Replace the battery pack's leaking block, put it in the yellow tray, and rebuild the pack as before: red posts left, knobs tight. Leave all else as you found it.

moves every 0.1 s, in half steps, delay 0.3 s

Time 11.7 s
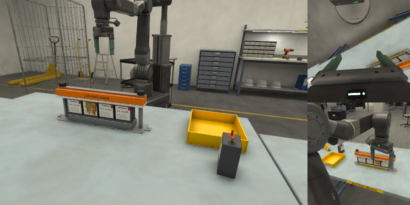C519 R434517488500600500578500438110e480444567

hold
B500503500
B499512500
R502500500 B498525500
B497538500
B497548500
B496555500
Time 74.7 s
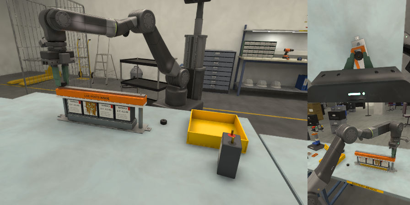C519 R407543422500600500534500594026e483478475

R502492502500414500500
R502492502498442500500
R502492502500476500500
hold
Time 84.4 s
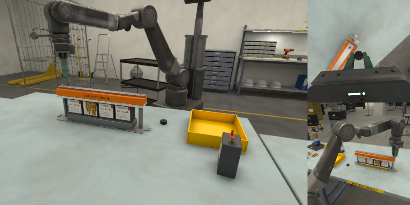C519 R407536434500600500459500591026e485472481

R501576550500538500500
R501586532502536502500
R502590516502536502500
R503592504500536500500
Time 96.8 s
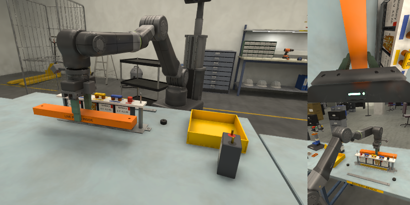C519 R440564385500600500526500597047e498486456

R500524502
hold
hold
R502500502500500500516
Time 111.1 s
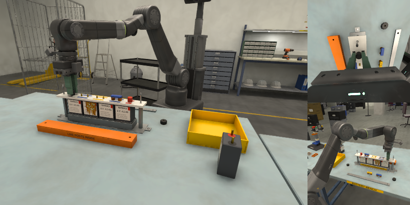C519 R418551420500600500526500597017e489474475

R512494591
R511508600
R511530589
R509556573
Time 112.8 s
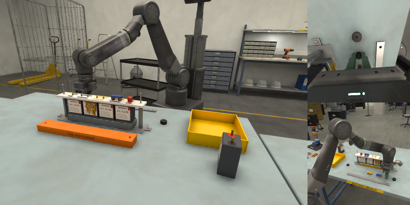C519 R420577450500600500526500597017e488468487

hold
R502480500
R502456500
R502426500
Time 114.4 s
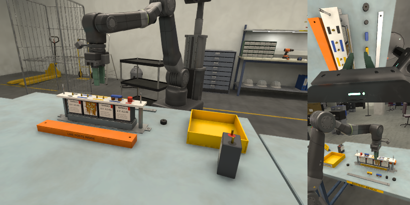C519 R444544431500600500526500597031e509457490

R585498433
R578506438
R567520448
R545530465
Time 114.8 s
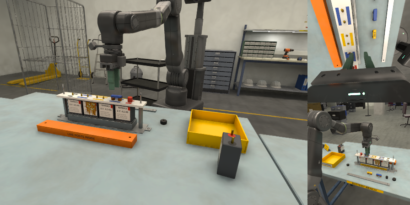C519 R463544415500600500526500597031e516457485

R518534487
R502526502
hold
hold
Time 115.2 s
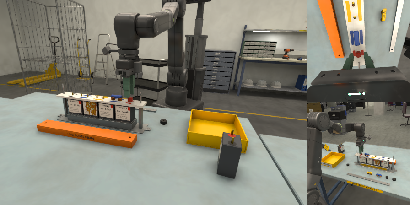C519 R477548404500600500526500597031e521459479

R500498502
hold
hold
R498498502
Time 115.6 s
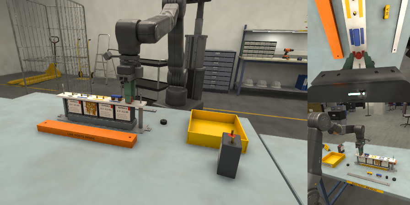C519 R477551404500600500526500597031e521459478

hold
hold
R500498502500500500469
hold
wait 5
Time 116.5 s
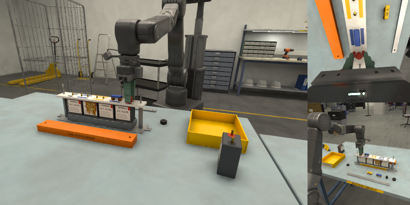C519 R477551404500600500526500597031e520460478

R501486504
R503468506
R514462528
R529476562
R539496585
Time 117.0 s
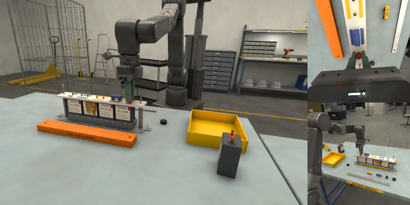C519 R477551404500600500526500597017e520459479

R542510591
R538530581
R532556568
R523580547
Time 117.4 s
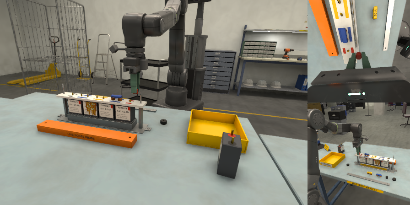C519 R482546415500600500526500597017e525453490

R512592527
R506592511
R501582504
R500560502
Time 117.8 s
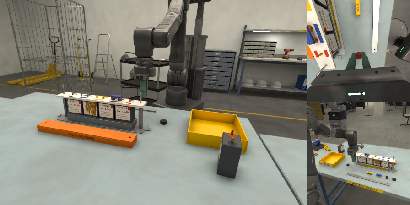C519 R489558429500600500526500597017e528450498

R500538502
R500518502
hold
R500502502
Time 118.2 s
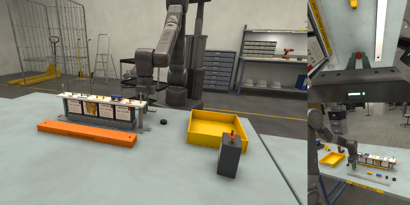C519 R490575431500600500526499597017e525454489

hold
R500500502
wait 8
R500498502500500500514
hold
hold
hold
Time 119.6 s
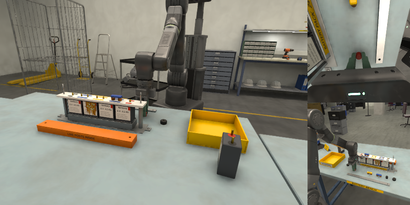C519 R490577431500600500526500597017e525454487

R500492500
R500470502
R500444502
R500416500
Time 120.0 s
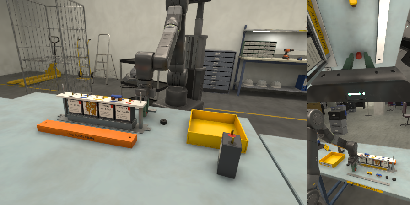C519 R490577431500600500526500597031e525454487

R495400497
R484398488
R468408472
R447432453
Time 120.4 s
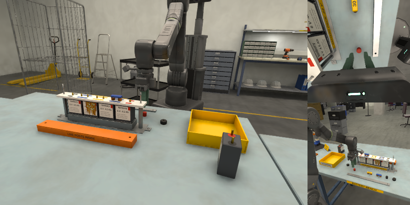C519 R490566431500600500526500597031e527451494

R433458441
R423480433
R423496433
R433514443
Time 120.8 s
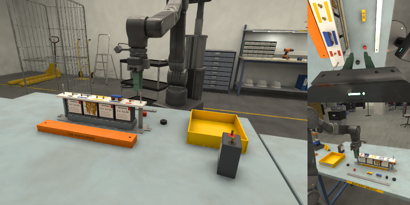C519 R481546423500600500526500597031e526451497

R451526459
R475532479498500502500
R493530495
R502516502
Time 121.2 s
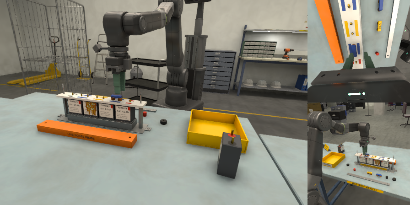C519 R466546409501600501526499597031e517458482

hold
hold
R500500502500500500469
hold
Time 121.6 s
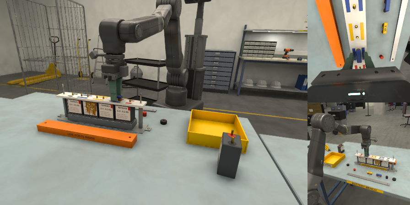C519 R464551407500600500526500597031e514461478

hold
hold
hold
R503484504
R503464508
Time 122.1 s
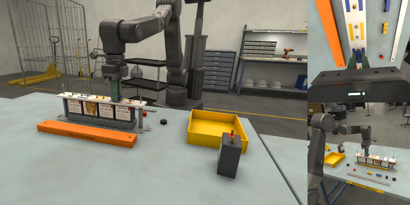C519 R464552407500600500526500597014e514461478

R513462532
R526478567
R533496588
R534510594
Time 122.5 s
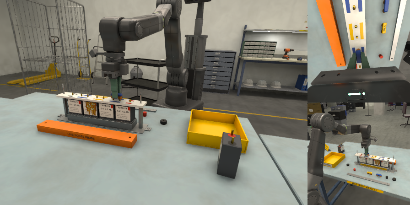C519 R464548407500600500526500597013e515460479

R530534582
R526560567
R517580544
R510592525
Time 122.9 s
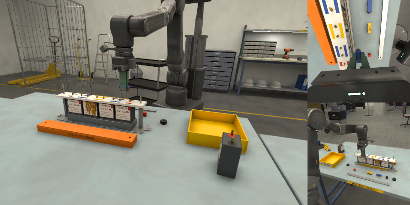C519 R470547424500600500526500597013e521453493

R504590512
R501580504
R500558502
R502536500
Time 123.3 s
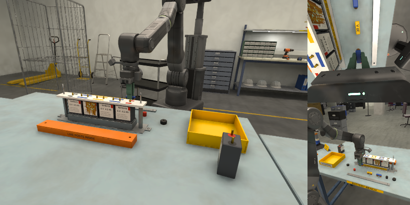C519 R474563435500600500526500597013e521452494

R502516502
hold
hold
R500500502500500500540
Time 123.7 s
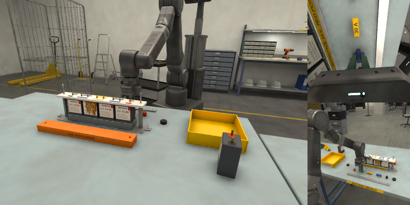C519 R474576435500600500526500597013e518456487

R500500502500500500540
R500500502500500500540
R500500502500500500540
R500498502500500500532
hold
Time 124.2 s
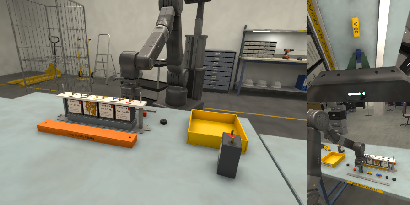C519 R474578435500600500526500597013e518456487

hold
hold
hold
hold
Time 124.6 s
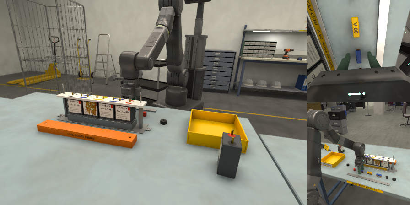C519 R474578435500600500526500597053e517456487

R500492500
R500468500
R502442502
R502414502
